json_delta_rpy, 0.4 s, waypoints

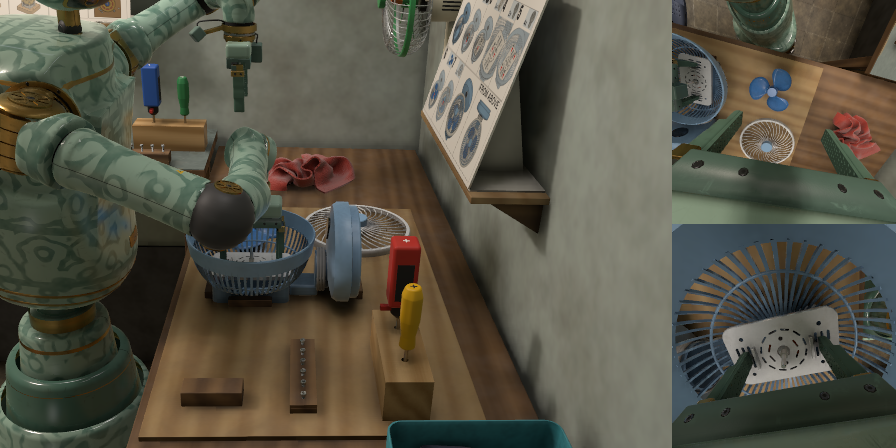R 383 -67 80, -1 -1 -100, -100 0 1, 92. L 351 211 310, 0 0 -100, 0 100 0, 110. Base. Camera 449 -1219 700, 7 90 -43, 100 -6 4

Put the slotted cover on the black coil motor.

{"right": {"position": {"x": 0.8, "y": -0.2, "z": 32.9}, "rotation": {"roll": -0.1, "pitch": 0.3, "yaw": 0.0}}, "left": {"position": {"x": 0.3, "y": -0.1, "z": 0.1}}, "base": {"forward": 0.1, "left": 0.0, "turn_left": 0.0}}
